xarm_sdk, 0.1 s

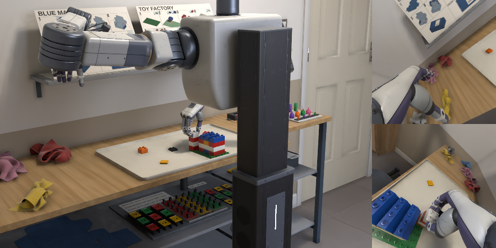R 476 -173 86, -1 -1 -100, -3 100 0, 25, tips 14 24 124, 23 64 125, 5 64 124, -10 43 56, -22 42 51. L 379 381 397, 0 0 -100, -100 0 0, 96, tips 15 12 123, 21 -106 124, 4 -106 125, -13 -107 122, -28 -104 102. Base. Camera -1052 956 658, 78 -56 -27, -59 -81 -3
right.set_servo_cartesian([475.6, -172.9, 86.1, -179.7, -0.8, -178.2])
right.set_gripper_position(225)
right.move_thumb(14.4, 23.6, 124.0)
right.move_index(22.7, 63.7, 124.8)
right.move_middle(5.1, 64.2, 124.1)
right.move_ring(-9.7, 43.2, 55.6)
right.move_little(-22.0, 41.6, 50.5)
left.set_servo_cartesian([379.0, 380.7, 396.8, 180.0, 0.0, -89.9])
left.set_gripper_position(850)
left.move_thumb(15.0, 12.0, 123.1)
left.move_index(21.1, -105.7, 124.2)
left.move_middle(4.0, -106.2, 125.3)
left.move_ring(-12.5, -106.9, 121.5)
left.move_little(-28.2, -104.4, 102.2)
base.move(0.0, 0.0, 0.0)

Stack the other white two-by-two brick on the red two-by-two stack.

right.set_servo_cartesian([475.6, -172.9, 85.1, -179.7, -0.8, -178.2])
right.set_gripper_position(114)
right.move_thumb(14.4, 22.5, 124.0)
right.move_index(22.9, 64.8, 124.9)
right.move_middle(5.2, 65.3, 124.2)
right.move_ring(-9.9, 42.6, 55.7)
right.move_little(-21.5, 41.2, 51.4)
left.set_servo_cartesian([379.6, 380.5, 396.7, 180.0, 0.0, -89.9])
base.move(0.0, -0.1, 0.0)
